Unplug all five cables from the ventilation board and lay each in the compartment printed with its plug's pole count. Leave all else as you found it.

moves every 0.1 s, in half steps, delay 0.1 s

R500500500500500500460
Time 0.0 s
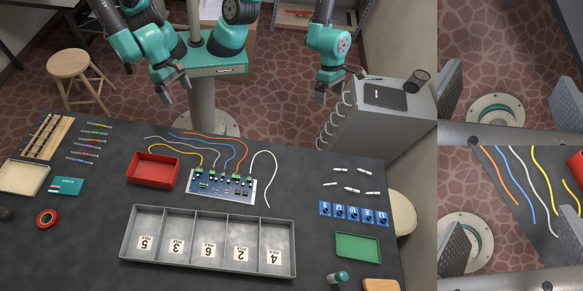C559 R463667402536585462444487418094 L602681411516592463420490441094

R503500497500502500460
R509502490500504500460
R519506481501510498460
R528508471501516498460
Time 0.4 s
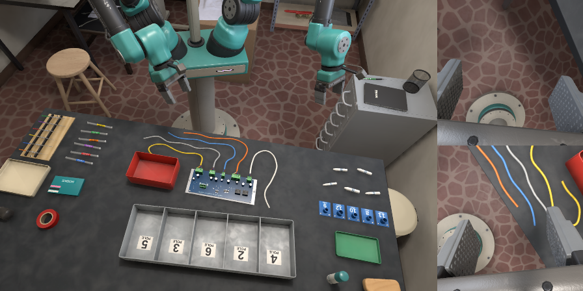C559 R464668401535585461442487419068 L602681411516592463420490441094

R539508456501522498466
R547510446503528499500
R553512439503534497500
R556512438501536496500
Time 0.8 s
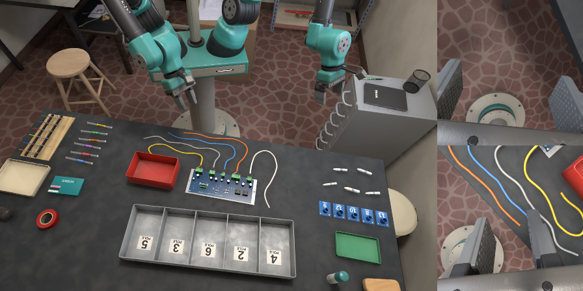C559 R473670391529585457429490431032 L602681411516592463420490441094

R558514439501534498500
R557512441501534498500
R555512440501536496500
R555514440501536496500
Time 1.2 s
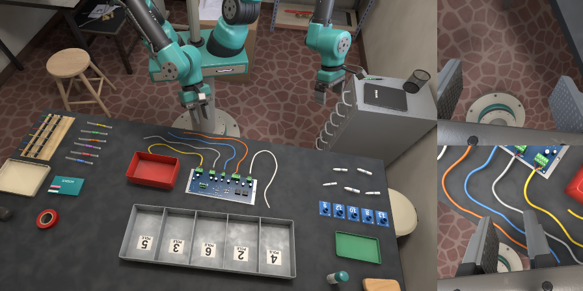C559 R486672378520585451413492451030 L602681411516592463420490441094

R555514440501536496500
R557514441501536496500
R556512443501534496500
R555514440501534496500
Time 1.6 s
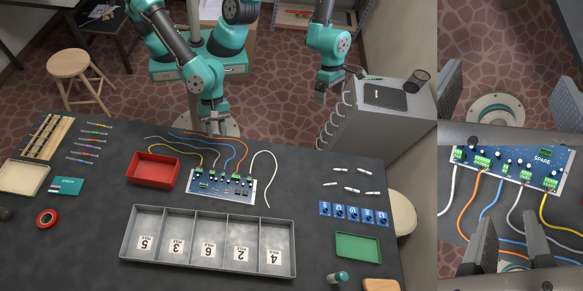C559 R498676364508585449403496477030 L602681411516592463420490441094

R554514442501534496500
R556514443501534496500
R554516442501532498500
R549518444501528498500
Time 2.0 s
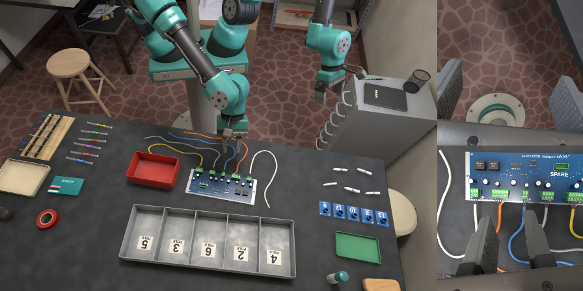C559 R510678351498586449400498502030 L602681411516592463420490441094

R547524452501522498500
R541532458499518497500
R534536465499512497500
R525536474
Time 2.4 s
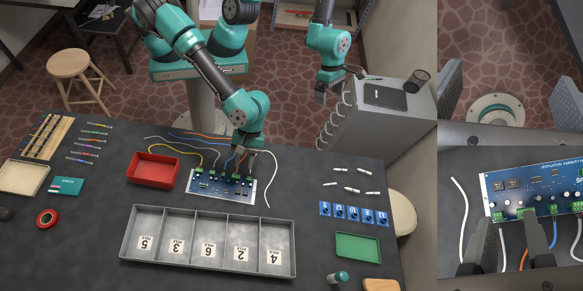C559 R519684341491587451402500518030 L602681411516592463420490441094

R516528484
R510520489500500500500
R504510493
hold
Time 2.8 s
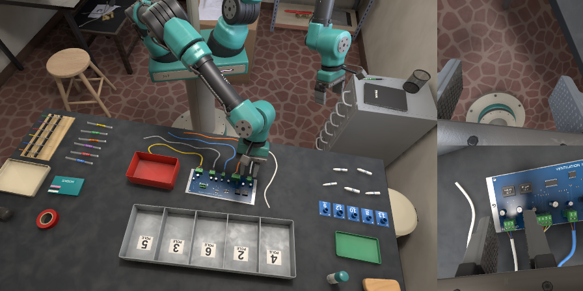C559 R523690338490587451402500520030 L602681411516592463420490441094

hold
R502500501
R502506501
R504514499
R505526497
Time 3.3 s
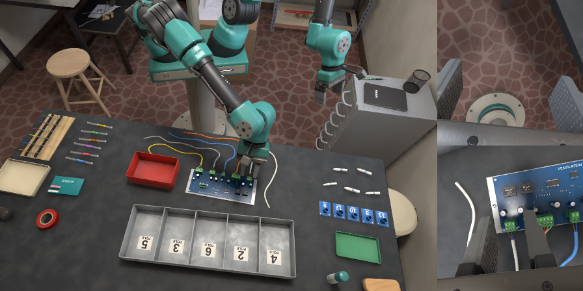C559 R523690338490587451402500519030 L602681411516592463420490441094

R507536498
R507540498498500499500
R506538500
R503534499
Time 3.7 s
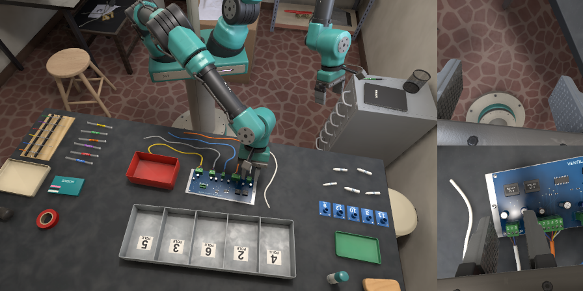C559 R524698337490586451402500519030 L602681411516592463420490441094

R500528500
R500520500
R500512500
hold
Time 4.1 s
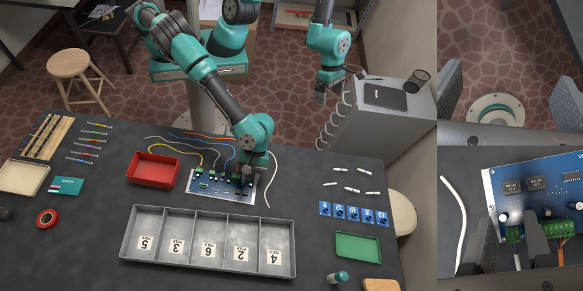C559 R525704337491586450402500519030 L602681411516592463420490441094

hold
R500500500500500500470
hold
hold
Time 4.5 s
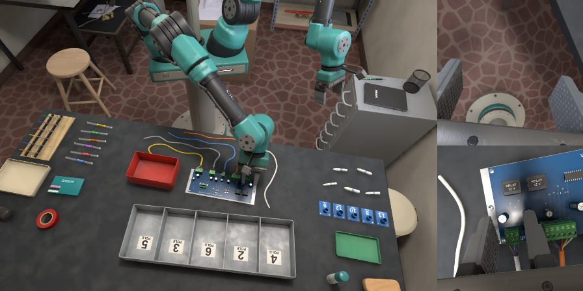C559 R525704337491586450402500519026 L602681411516592463420490441094

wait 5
R502498501
R502494501
R502488501
R500478500
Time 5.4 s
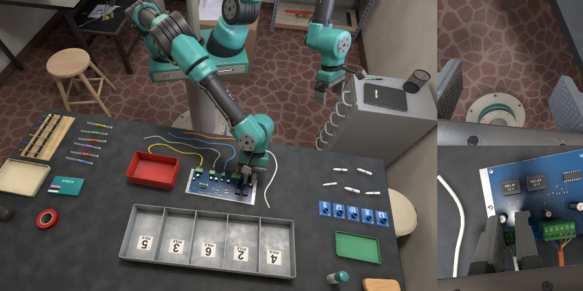C559 R524704337490586451402500519014 L602681411516592463420490441094

R499460497497500501500
R496442494496500501500
R490434493491498501500
R487424489489498503500
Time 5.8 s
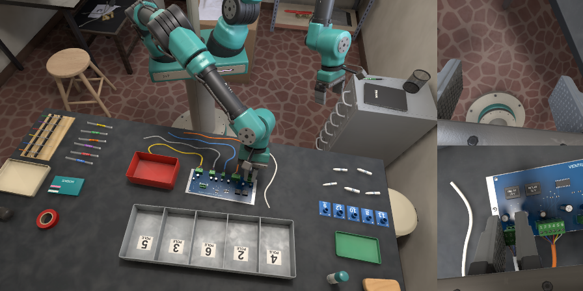C559 R524696336490585449402500519014 L602681411516592463420490441094

R483408486487498502500
R478402483485498501500
R476396482482498503500
R478398483482498503500
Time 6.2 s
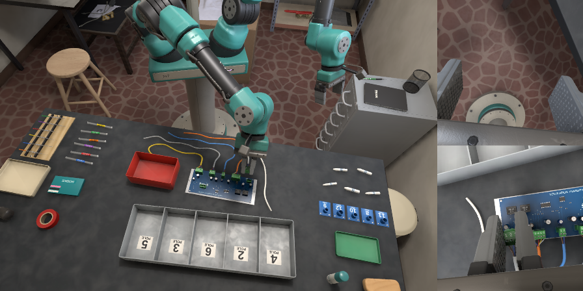C559 R519675333490579439401501517014 L602681411516592463420490441094

R478396483482498503500
R479394481482498503500
R479392481482498503500
R478398483484496503500
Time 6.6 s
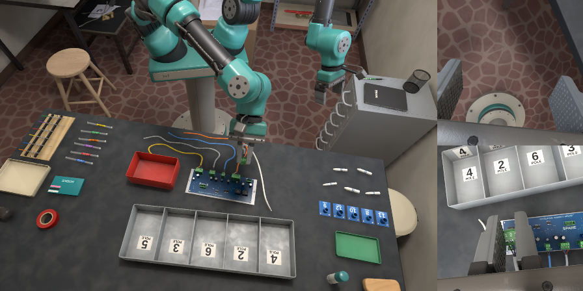C559 R515652329490570429401501515014 L602681411516592463420490441094

R473402479484496503500
R466406474484498503500
R456422467485498501500
R443432461487498502500
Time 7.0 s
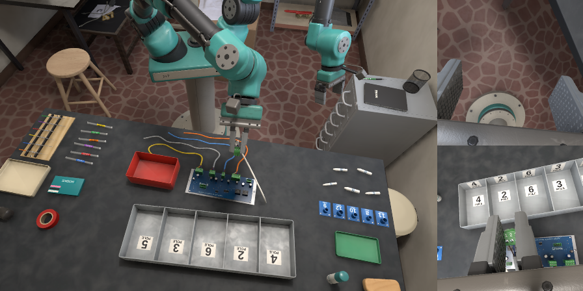C559 R508631325490561421401500513014 L602681411516592463420490441094

R431450453489498501500
R422456448491500501500
R418464442491500501500
R416462441491498501500
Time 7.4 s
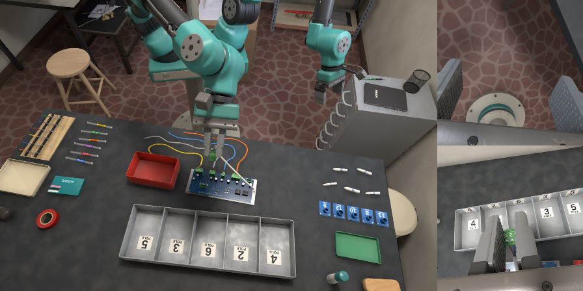C559 R493621314490555417401500512014 L602681411516592463420490441094

R417464444491498501500
R419466445491498501500
R419466445491498501500
R416464441491498501500
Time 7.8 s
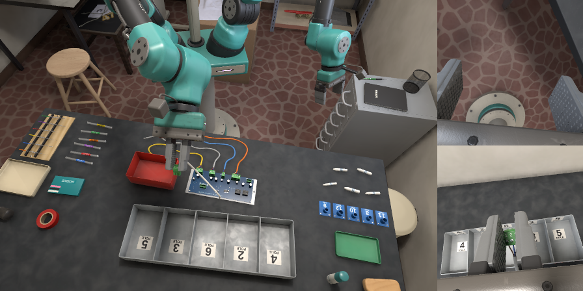C559 R475613302490549413401500511014 L602681411516592463420490441094

R418464442491500501500
R421468445491500501500
R431470455492498499500
R443474463492498499500
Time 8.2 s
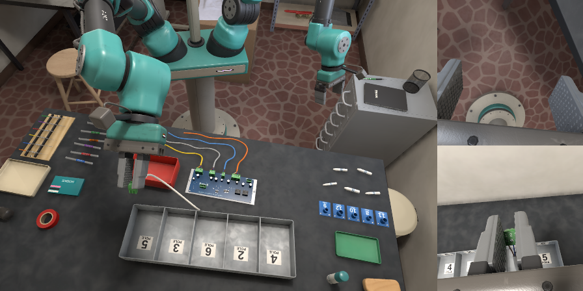C559 R457605289491544411401499510014 L602681411516592463420490441094

R462482473
R476490482497500501500
R490494493
R496498499
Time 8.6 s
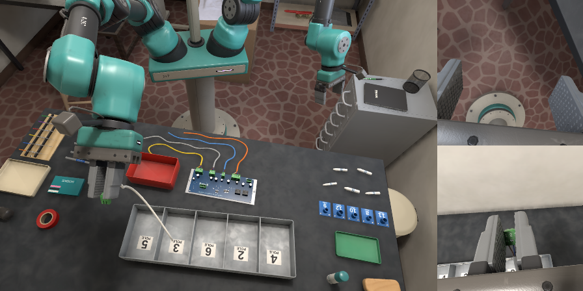C559 R450602284491541409400500509014 L602681411516592463420490441094

hold
hold
hold
hold
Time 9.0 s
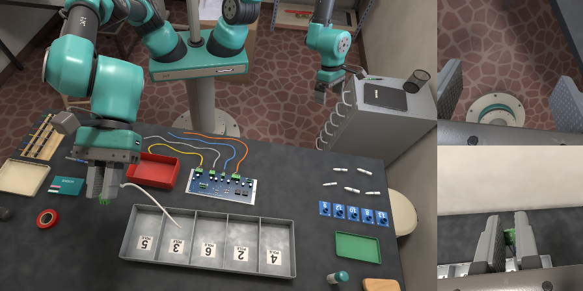C559 R449602284491541409400500510014 L602681411516592463420490441094

hold
hold
hold
hold
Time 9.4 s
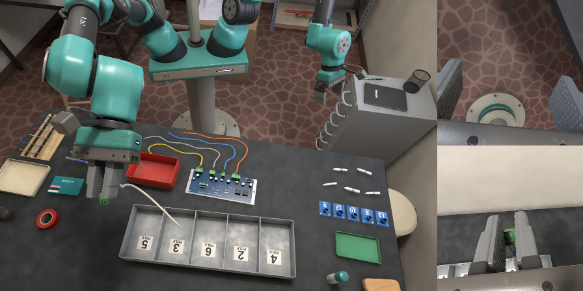C559 R449602284491541409400500510014 L602681411516592463420490441094

hold
hold
hold
hold
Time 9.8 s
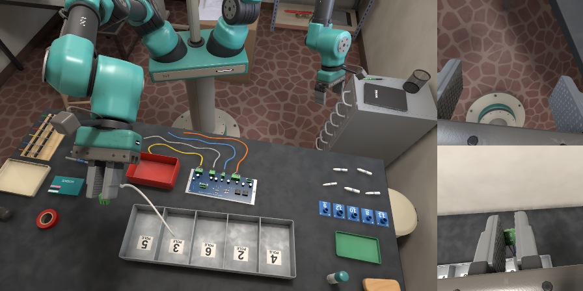C559 R449602284491541409400500510014 L602681411516592463420490441094

hold
hold
hold
hold
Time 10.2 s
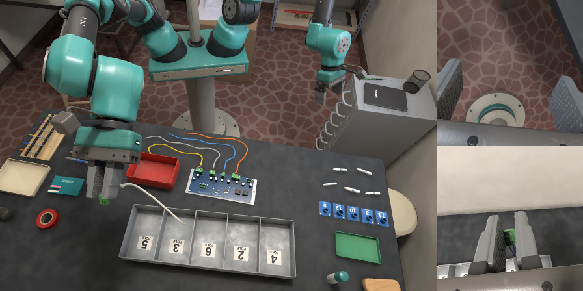C559 R449602284491541409400500510014 L602681411516592463420490441094

hold
hold
hold
hold
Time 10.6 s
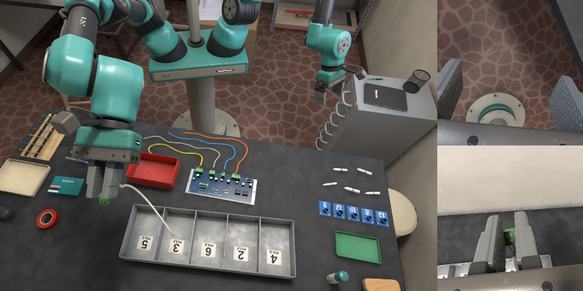C559 R449602284491541409400500510014 L602681411516592463420490441094

hold
hold
hold
hold
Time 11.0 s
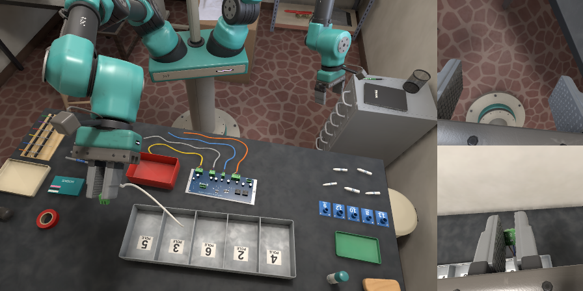C559 R449602284491541409400500510014 L602681411516592463420490441094

hold
hold
hold
hold
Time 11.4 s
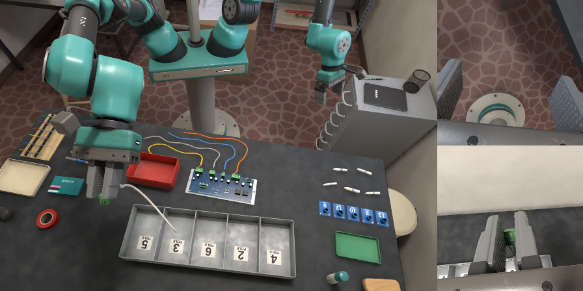C559 R449602284491541409400500510014 L602681411516592463420490441094

hold
hold
hold
hold
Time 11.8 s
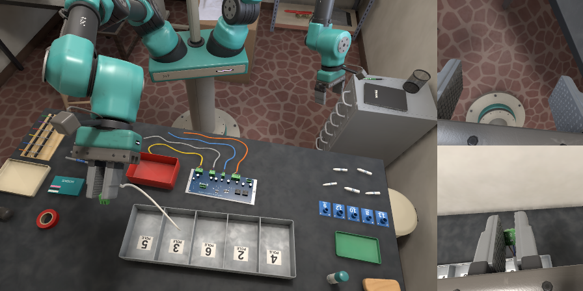C559 R449602284491541409400500510014 L602681411516592463420490441094

hold
hold
hold
hold
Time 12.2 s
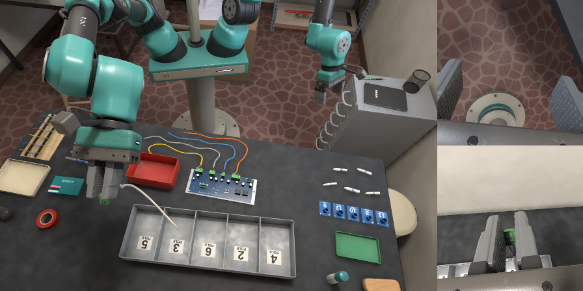C559 R449602284491541409400500510014 L602681411516592463420490441094

hold
hold
hold
hold
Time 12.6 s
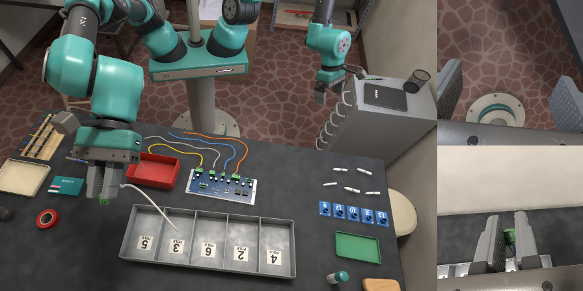C559 R449602284491541409400500510014 L602681411516592463420490441094

hold
hold
R497504491496500499500
R492510479492498498500
R488516467490498499500
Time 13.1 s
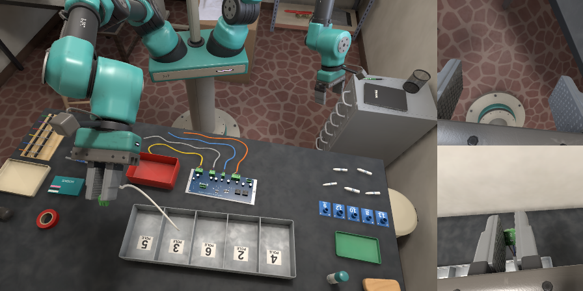C559 R449602283492539408400500509014 L602681411516592463420490441094

R488520460490498499500
R491530462492498498500
R493536468494498498500
R502544480501498498500
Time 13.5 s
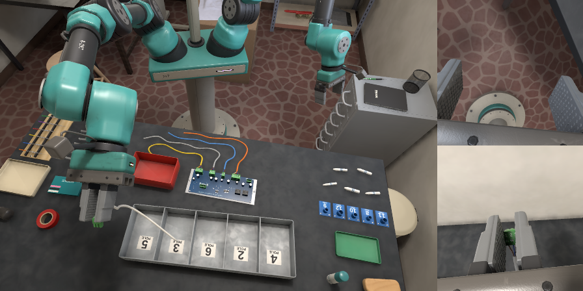C559 R446607275493534406400502508014 L602681411516592463420490441094

R513552494505496497500
R523560507511496499500
R529568516514496502500
R536570520512496502500
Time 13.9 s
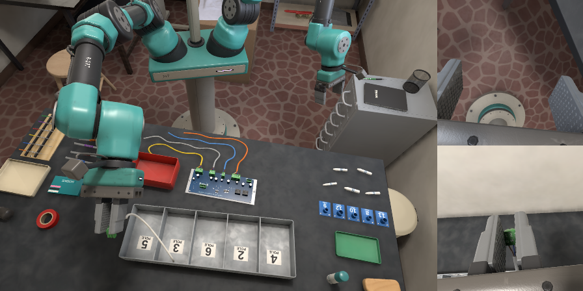C559 R450619274496539408400503505014 L602681411516592463420490441094

R538572521510496503500
R539572515505496504500
R539572508501494504500
R538572500494494504500
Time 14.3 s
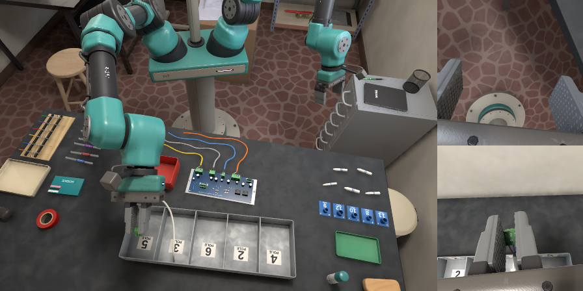C559 R458635278498543410400500502014 L602681411516592463420490441094

R533568490489496503500
R531568476487496502500
R530570466486496504500
R524568457486498504500
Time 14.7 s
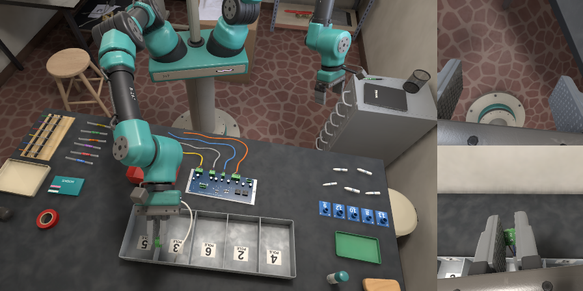C559 R465650274501536407400497498014 L602681411516592463420490441094

R519568454488498505500
R512570458490496505500
R505570464491496503500
R495566477495498503500
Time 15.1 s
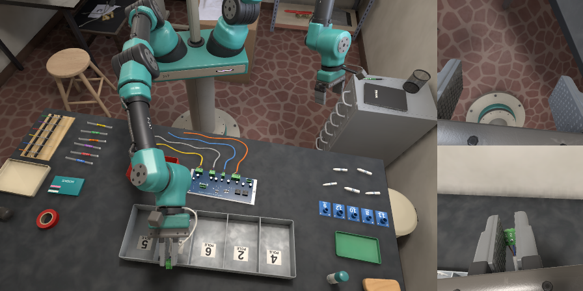C559 R469665265502528404400494496014 L602681411516592463420490441094

R488564492501498504500
R486560506505496504500
R486554517510498501500
R489546528516500501500
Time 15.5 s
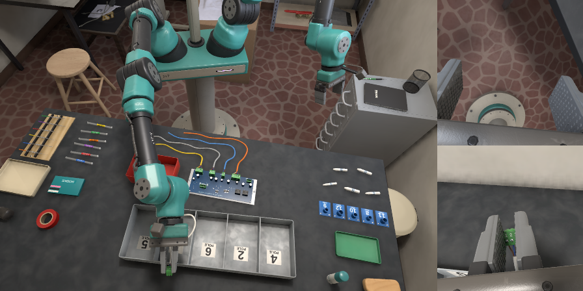C559 R466679264503530405401492494014 L602681411516592463420490441094

R494540538521500499500
R498536546524500497500
R503534549526500498500
R506534548527500496500
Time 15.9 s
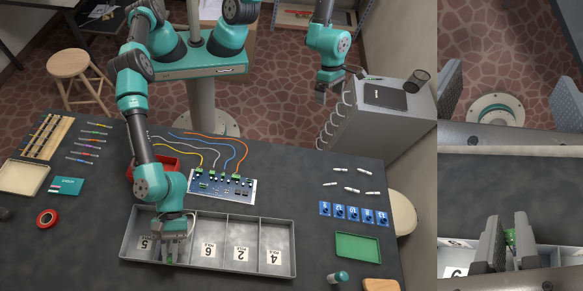C559 R465687272503544410400494493014 L602681411516592463420490441094

R504536545527502496500
R504542541528502497500
R504544535526502498500
R501544530526502498500
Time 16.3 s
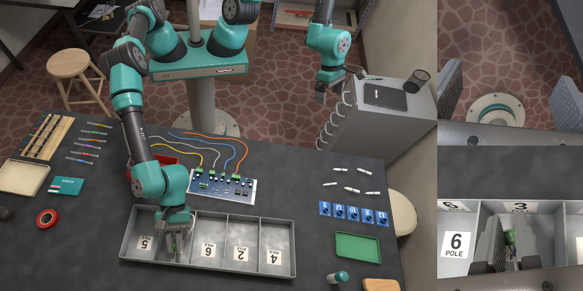C559 R467696282503561420400498494014 L602681411516592463420490441094

R500542525526502498500
R498534518521502499500
R500522513517500499500
R500512506511500499500
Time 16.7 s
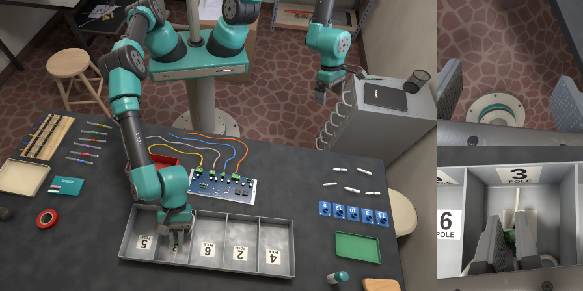C559 R467703286503573432400500495014 L602681411516592463420490441094

hold
hold
R500500500500500500516
hold
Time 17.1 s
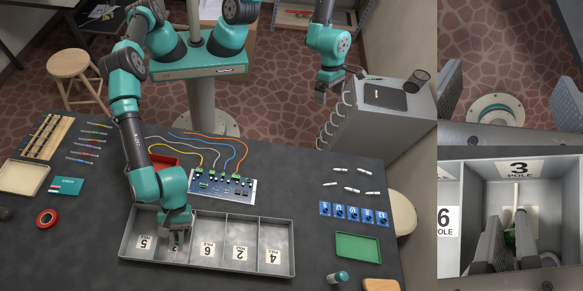C559 R467704287503575434400500495015 L602681411516592463420490441094

R500500500
hold
hold
hold
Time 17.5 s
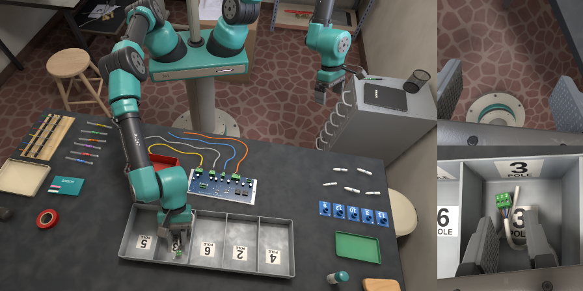C559 R467704287503575434400500495030 L602681411516592463420490441094

hold
hold
R500492500
R501484503
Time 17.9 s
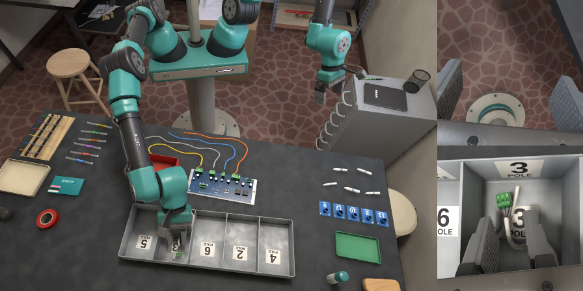C559 R467704287503575434400500495030 L602681411516592463420490441094

R501468504
R502456507
R501440511
R503436518502500501500
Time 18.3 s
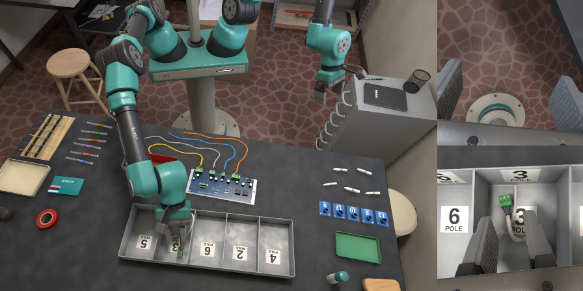C559 R467696288503575434400500495030 L602681411516592463420490441094

R505438531504504501500
R511454545506506500510
R515470564509508499500
R517484579511510499500
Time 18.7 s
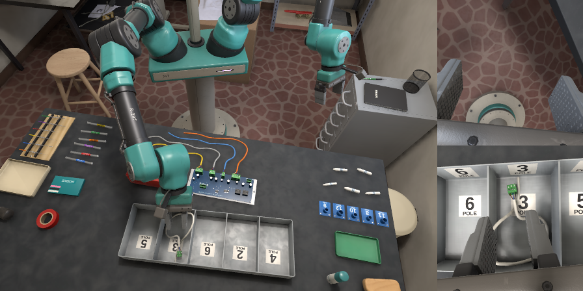C559 R469685296502577436400501498038 L602681411516592463420490441094

R522494589513512500500
R524500596513514500500
R525504598515514500500
R523504598515514499500
